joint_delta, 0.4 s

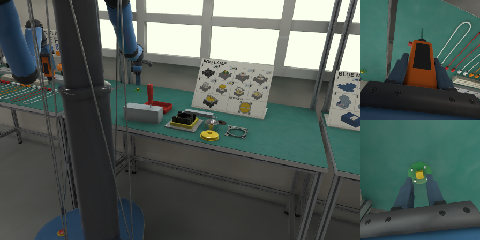R joints 33 38 50 0 -88 -93, 557 -522 57, 0 1 -100, -86 50 1, 28. L joints -20 20 108 7 -114 -22, 529 23 222, 20 -19 -96, 71 70 1, 46. Torso joints 730. Base. Camera -1096 242 567, 76 -52 -40, -55 -83 3

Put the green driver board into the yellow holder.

R498516424500559497500 L500500502500499500490 B500500500
